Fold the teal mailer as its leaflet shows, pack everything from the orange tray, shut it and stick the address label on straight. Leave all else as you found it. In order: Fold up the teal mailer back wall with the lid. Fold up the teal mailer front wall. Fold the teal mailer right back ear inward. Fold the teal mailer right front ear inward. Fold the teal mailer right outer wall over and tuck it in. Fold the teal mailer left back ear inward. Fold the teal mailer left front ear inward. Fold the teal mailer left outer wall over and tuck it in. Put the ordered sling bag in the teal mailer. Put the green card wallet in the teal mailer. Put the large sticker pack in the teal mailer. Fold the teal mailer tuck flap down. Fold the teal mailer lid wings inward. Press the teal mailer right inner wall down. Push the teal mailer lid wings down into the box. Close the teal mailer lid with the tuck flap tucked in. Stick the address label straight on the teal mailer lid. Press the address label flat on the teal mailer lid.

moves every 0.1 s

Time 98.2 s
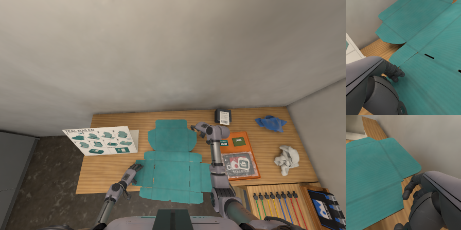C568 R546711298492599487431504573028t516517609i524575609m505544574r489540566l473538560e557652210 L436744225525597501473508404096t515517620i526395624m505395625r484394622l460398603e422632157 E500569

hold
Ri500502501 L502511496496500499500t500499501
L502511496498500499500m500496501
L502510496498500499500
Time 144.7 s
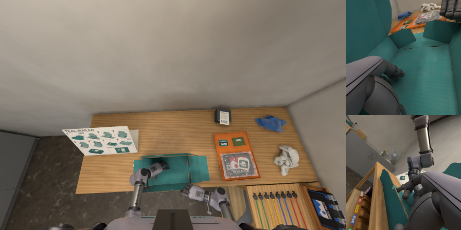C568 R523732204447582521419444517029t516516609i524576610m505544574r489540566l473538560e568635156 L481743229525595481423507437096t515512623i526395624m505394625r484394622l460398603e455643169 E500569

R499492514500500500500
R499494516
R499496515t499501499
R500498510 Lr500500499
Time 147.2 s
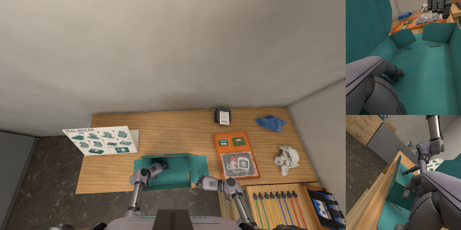C568 R553733216473596510404473502029t516516608i524576610m505544574r489540566l473538560e584632159 L481743229525595481423508436096t515512623i526395624m505394625r484394622l460398603e455643169 E500569

R535518536495497486500
R532519537494498486500
R524521532494499488500
R515523525496500491500
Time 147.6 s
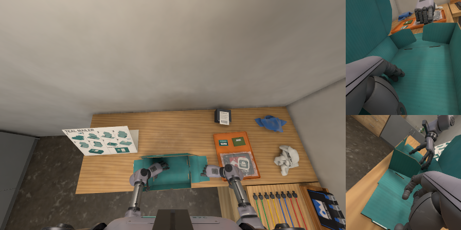C568 R566741230491600501400491501029t516516608i524576610m505544574r489540566l473538560e584641173 L481743229525595481423508436096t515512623i526395624m505394625r484394622l460398603e455643169 E500569

R506522513498500495500 Lt494492502
R500518504
R495512499
R492506499
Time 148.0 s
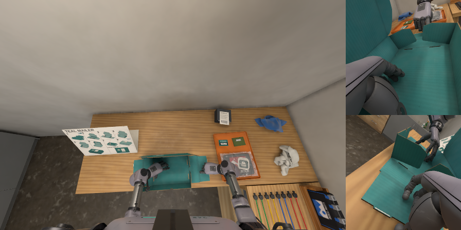C568 R566748232494600500400494501028t516516608i523575609m505544574r489540566l473538560e580645180 L481743229525595482423508436096t515512623i526395624m505394625r484394622l460398603e455643169 E500569

R490503499i500502501 Lr500499500
R489502499
R491502499 Lr500499499
Rt499500501i500504502
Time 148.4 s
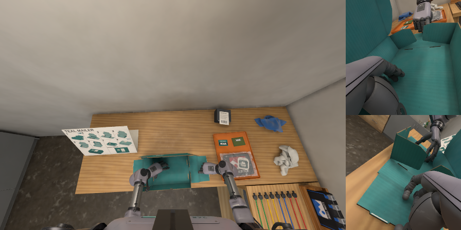C568 R563748232495600500400495501029t516515608i523575609m505544574r489540566l473538560e577645180 L481743229525595482423508436096t515513623i526395624m505394625r484395622l460398603e454643169 E500569

Rt499501501
R495502499 Lt494491502r500498500
R495496499500500503500i500504501
R494489499500500505500t499502500
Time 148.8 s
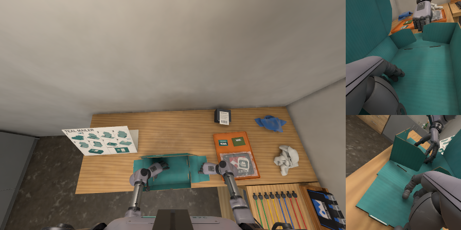C568 R563746232492600500400492500033t515513610i524578610m505544574r489540566l473538560e577645179 L481743229525595481423507436096t515513623i526395624m505394625r484394621l460398603e455643169 E500569

R495486499500500506500t500504499i500500499 Lr500498500
R494486499500501506500t500505498i500498499
R493488499500501507500
R492489499500500508500t501506497i500499500 Lr500497500
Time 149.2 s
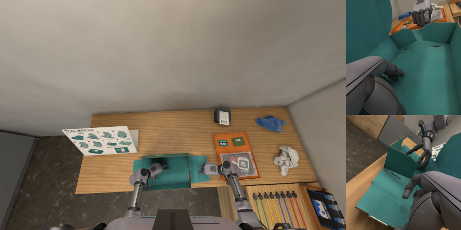C568 R562741232484599500401484501032t515513610i524577609m505544574r489540566l473538560e581643177 L481743229525595481423508436096t515513623i526395624m505394625r484394621l460398603e455643169 E500569

R490487499500500510500t501507497
R488485499500500512500
R485484498500500513500t500507497
R482485498500500514500 Lr500500501
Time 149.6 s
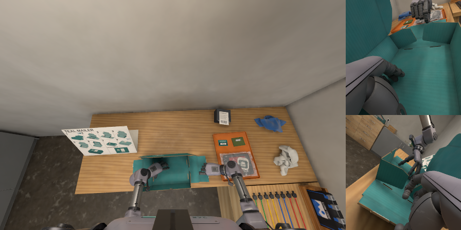C568 R559734232470595500405470500028t515517607i524577609m505544574r489540566l473538560e586641177 L481743229525595481423507436096t515514622i526395624m505394625r484392621l460398603e455643169 E500569

R479486498500500515500
R477489498500501515500 Lt495489502r500501501
R475492498500501515500t500500501
R474494498500500515500
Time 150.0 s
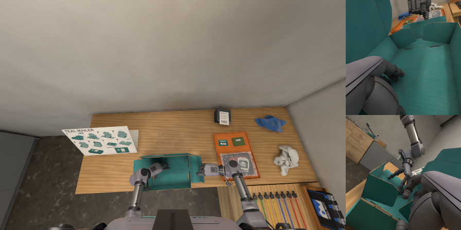C568 R550728231451587500413451501023t516522606i524577609m505544574r489540566l473538560e587641178 L481743229524595481423507436096t515514622i526395624m505394625r484391622l460398603e455643169 E500569

R472499497500500513500t500497502 Lt495489503r500502500
R471504497500500510500t500496502
R473507497500500506500t500494502 Lt494489503r500504501
R477507499t500495502
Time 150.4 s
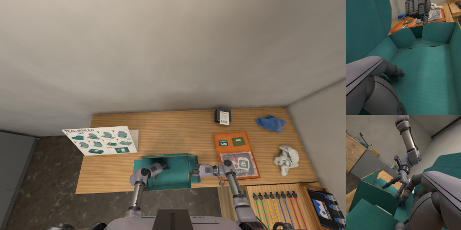C568 R538729230442581500419442501028t515517608i524577609m505544574r489540566l473538560e580645181 L481743229525595481423507437096t515513623i526395624m505394625r484391621l460398603e455643169 E500569

R493502500 Lt494489502r500505501
R511496500
R525495500500500496500t500499501 Lr501506502
R529497501500500492500 Lr501506502
